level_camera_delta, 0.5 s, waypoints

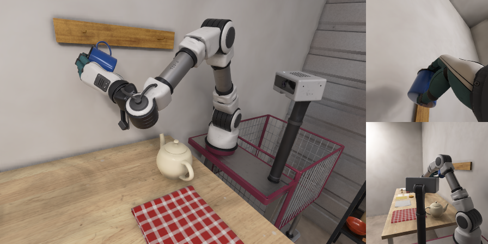R -249 132 612, -31 -10 95, -86 -40 -33, 69, tips 15 2 125, 20 96 127, 4 77 125, -13 85 122. Camera 514, 4 41 91, 99 -11 0

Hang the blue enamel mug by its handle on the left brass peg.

R479466497537487495484t500533497i501487501m501491499r500498500
